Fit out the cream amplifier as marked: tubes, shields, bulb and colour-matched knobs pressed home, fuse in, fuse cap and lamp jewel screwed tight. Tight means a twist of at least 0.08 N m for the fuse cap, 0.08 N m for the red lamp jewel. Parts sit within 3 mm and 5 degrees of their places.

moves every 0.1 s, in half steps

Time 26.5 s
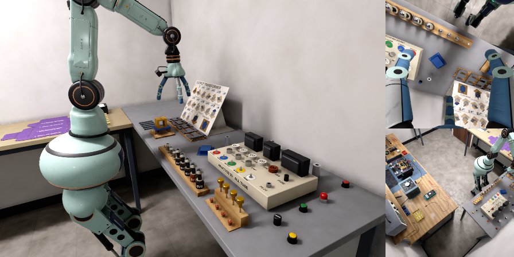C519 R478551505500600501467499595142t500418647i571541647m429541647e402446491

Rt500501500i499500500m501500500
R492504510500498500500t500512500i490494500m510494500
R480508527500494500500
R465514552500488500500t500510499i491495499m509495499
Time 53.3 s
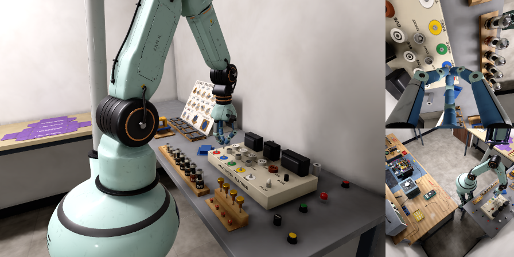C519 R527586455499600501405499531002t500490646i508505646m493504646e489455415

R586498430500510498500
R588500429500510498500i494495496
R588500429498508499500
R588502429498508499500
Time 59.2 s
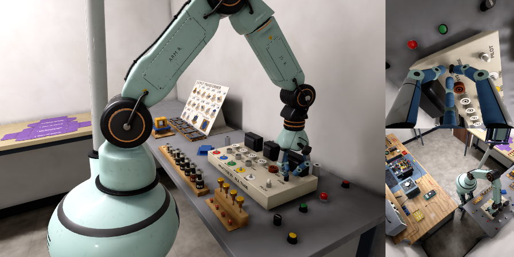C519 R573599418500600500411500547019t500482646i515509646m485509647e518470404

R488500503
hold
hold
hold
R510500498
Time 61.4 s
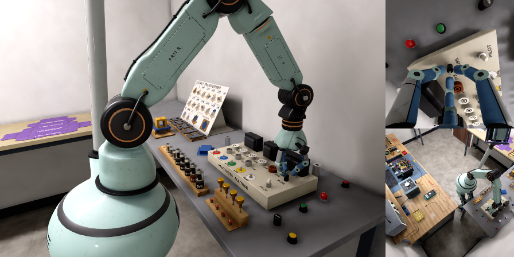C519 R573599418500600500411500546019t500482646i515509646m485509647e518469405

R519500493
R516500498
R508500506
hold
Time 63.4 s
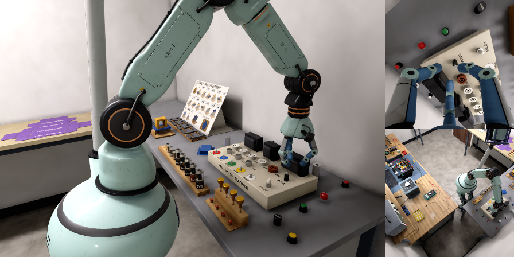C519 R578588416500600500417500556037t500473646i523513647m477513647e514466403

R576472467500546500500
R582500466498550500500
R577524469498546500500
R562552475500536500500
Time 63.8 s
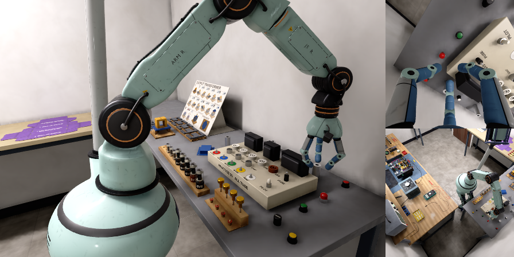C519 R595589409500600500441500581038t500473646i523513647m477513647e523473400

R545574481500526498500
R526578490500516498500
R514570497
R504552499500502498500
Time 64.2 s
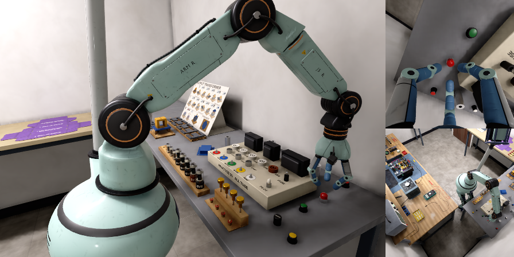C519 R600605407500600500449500586038t500473646i523513647m477514647e533485400

R500536500
R500518500
hold
hold
hold
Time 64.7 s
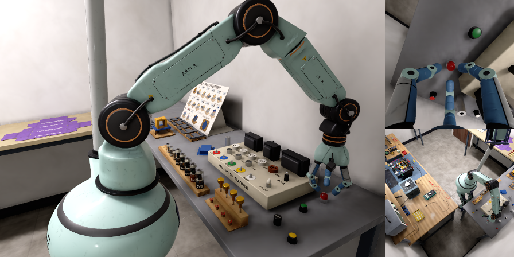C519 R600608407500600499450501586038t500473646i523513647m477514647e534487400

R496516501t500505500i496498500m504497500
R494530501
R496534501t500505500i496498500m504497500
R500528500t500505500i496497500m505498500
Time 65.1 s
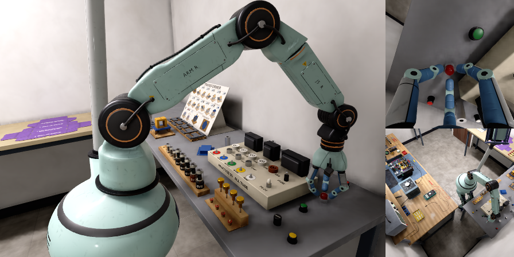C519 R599613407500600499450501586029t500478646i520512647m480511647e536490400

R500516500t500505500i496497500m505498500
R500506500t500505500i496497500m505498500
Rt500505500i495498500m505497500
Rt500505500i495498500m505497500
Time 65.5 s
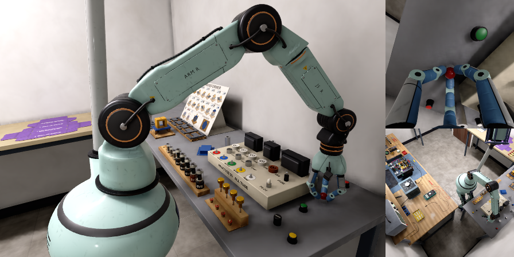C519 R599616407500600499450501586018t500484647i515509647m485509647e537491400

Rt500501499i499499499m502498499
Rt500506496i492495495m509494494
Rt500512493i484491490m517490489
Rt500516492i480489488m521488487
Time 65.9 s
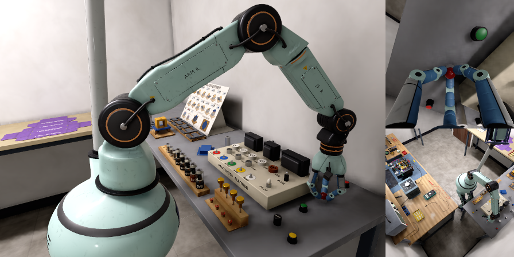C519 R599616407500600499450501586015t500485646i514507646m487508646e537491400

R500496500m520488487
R500478498
R498458499500498500500i481491489
R488434501500494500500
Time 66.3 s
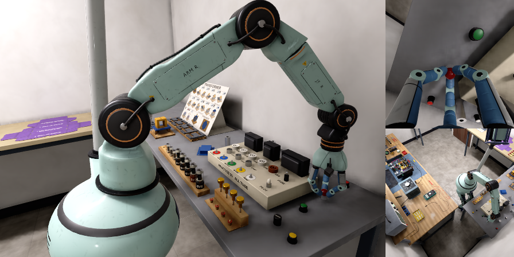C519 R599611407500600499449501586014t500486646i514507646m487508646e535488400

R476416502500486500500
R455414503500474502500
R433426506500460502500
R415446506500450502500
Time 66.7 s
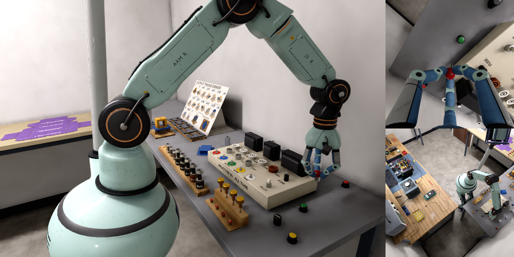C519 R589594408501600500434500575014t500486646i513507646m487508646e523474400

R403464507500442502500
R399482508500438502500
R399492508500438502500
R405502506500442502500
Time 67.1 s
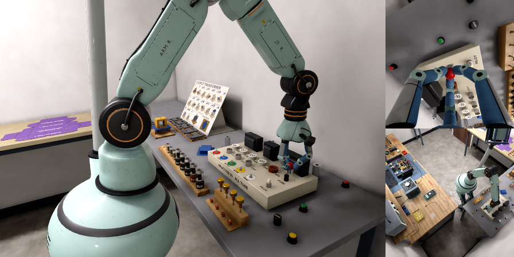C519 R568588409501600500408500539014t500486646i513507646m487508646e509461399

R417510506500450502500
R448518504500468502500
R478522501500486500500
R494516501i480492489m519487487
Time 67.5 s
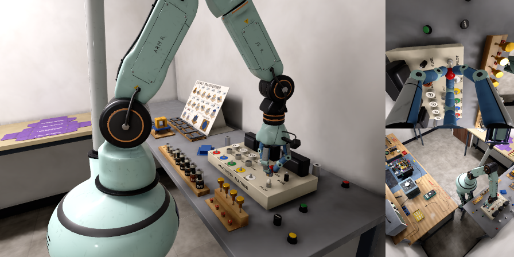C519 R556592410500600500401500514014t500486646i513507646m487508646e504459400

hold
hold
hold
R501506498
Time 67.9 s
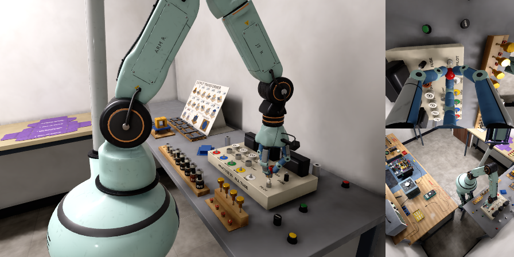C519 R556592410500600500401500514014t500486646i513507646m486508646e504459400

R501510498
R502516500
R500520500
R500522500
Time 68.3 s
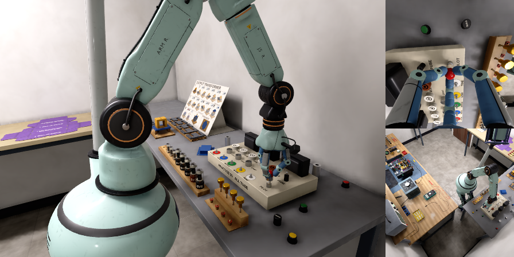C519 R556596410500600500401500514014t500486646i513507646m486508646e507460401

R500522500
R500516500
R500510500
R500506500
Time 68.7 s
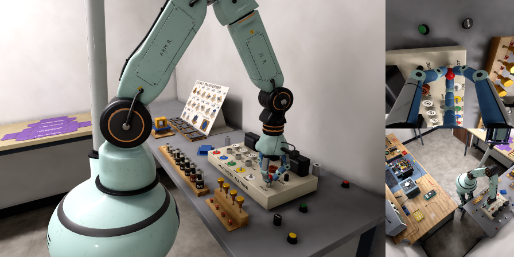C519 R556599410500600500401500514014t500486646i513507646m486508646e510462401

R500504500
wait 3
R500502500
Ri482491490m521488487
R500502502500504500500
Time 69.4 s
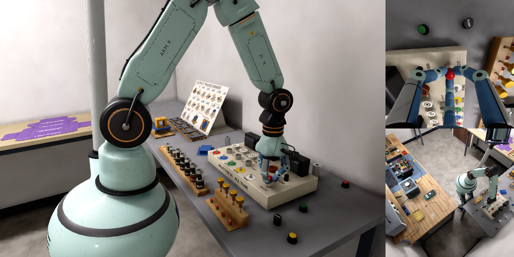C519 R556600410500600500401500514014t500486646i513507646m486508646e510463401

R500502502500528500500
R500502500500556500500
R500502500500582500500
R500502500500600500500
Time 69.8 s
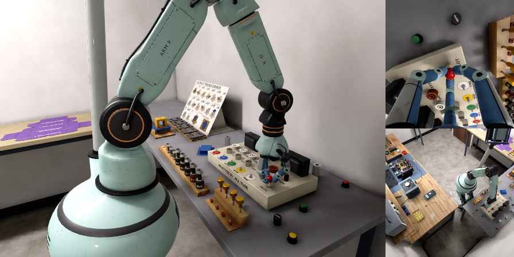C519 R556600410500600500413500549014t500486646i514507646m487509646e510463401

R500502500500608500500i480492489
R500502500500610500500
R500502502500610500500
R500502502500610500500
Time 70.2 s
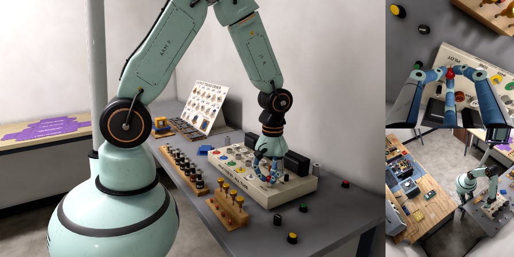C519 R556600410500600500475500597014t500486646i514507646m487508646e510463401

R502502500500610500500
R502502500500610500500
R502502501500610500500
R502502501500612500500
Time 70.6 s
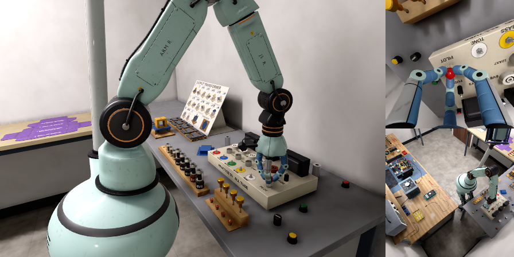C519 R555600410500600500554500584014t500486646i514507646m487508646e510463401

R502502500500610500500
R502502500500610500500
R502502500500610498500i480493489m519486487
R502502500500612498500
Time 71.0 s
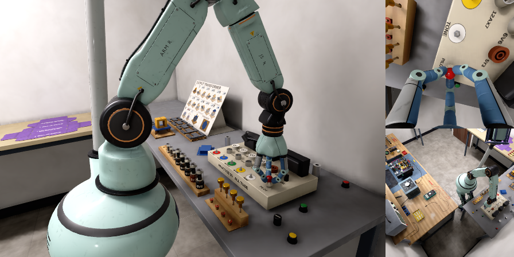C519 R555600410500600500598500519014t500486646i514507646m487508646e510463401

R502502500500610500500
R502502500500610500500
R502502500500610498500
R501502498500610498500
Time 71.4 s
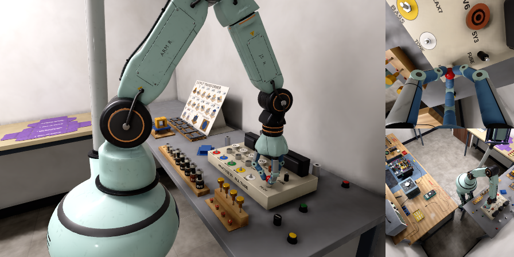C519 R555600410500600500581500442014t500486646i513507646m487508646e510463402

R501502498500612500500
R501502498500610500500
R501502498500610498500
R501502498500610498500
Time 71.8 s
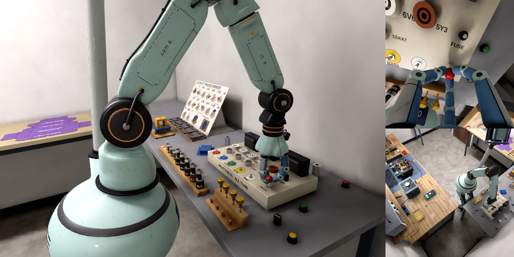C519 R556600410500600500514500401014t500486646i513507646m487507646e510463402

R500502498500612500500
R500502498500610500500
R500502498500610500500
R500502500500606500500
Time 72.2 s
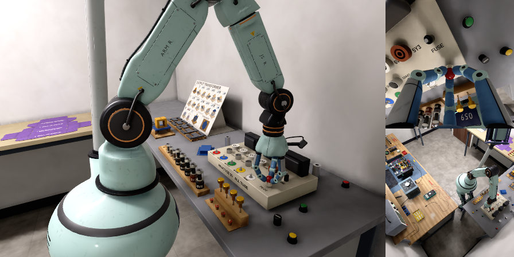C519 R556600410500600500436500423014t500486646i513507646m486507646e510463401

R500502500500584500500
R500502500500562500500
R500502500500534500500
hold
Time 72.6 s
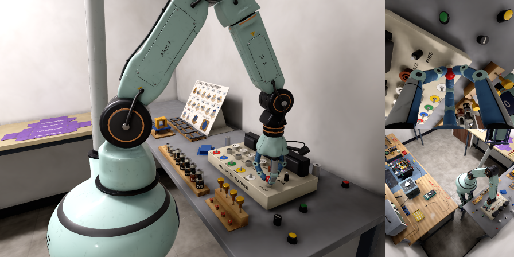C519 R556600410500600500408500460014t500486646i513507646m486508646e510463401

R500502500498502500500
hold
hold
R500500500500472500500t500511495i485495493m516490491
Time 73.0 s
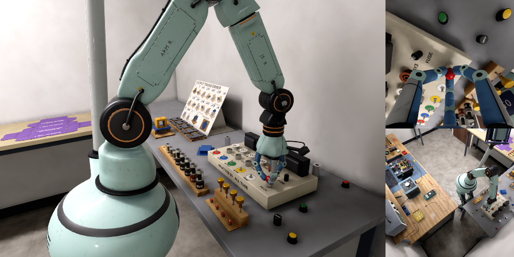C519 R556600410500600500408500461014t500486646i513507646m486508646e510463401

R500500500500440500500t500504499i495498498m506497498
R500502500500412500500t500499500i501500500m500501500
R500502500500396500500t500497500i503501500m498502500
R500502500500390500500t500496499i504502499m497502499
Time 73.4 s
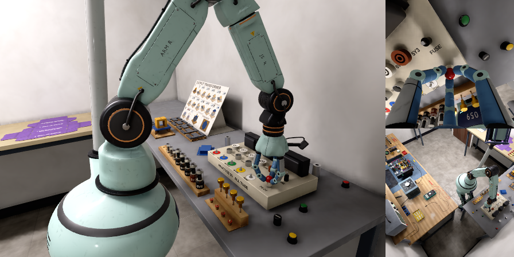C519 R556600410500600500445500416018t500483646i514508646m484508647e510463401

R500500500500386500500
R500500500500388500500i502501500
R500500500500390500500t500499500m499501500
R500500500500388502500t500499501i501501501
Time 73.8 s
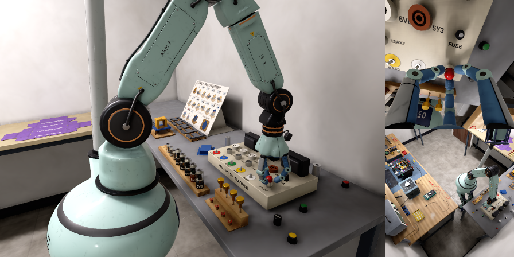C519 R556600410500600500527500404024t500481646i517510646m482510646e510463401

R500498498500388502500t500499501
R500500498500388500500t500499501
R500500500500388500500
R500500502500388500500
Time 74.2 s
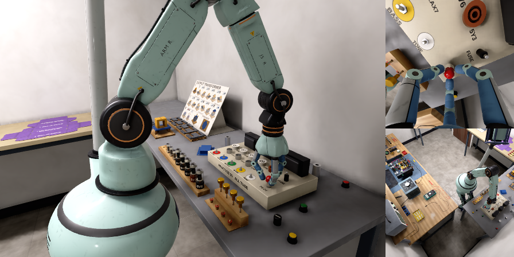C519 R556600410500600500589500455026t500479647i518511646m482510646e510463401

R500500500500386500500
R500500500500388500500
R500500500500388502500
R500500500500386502500
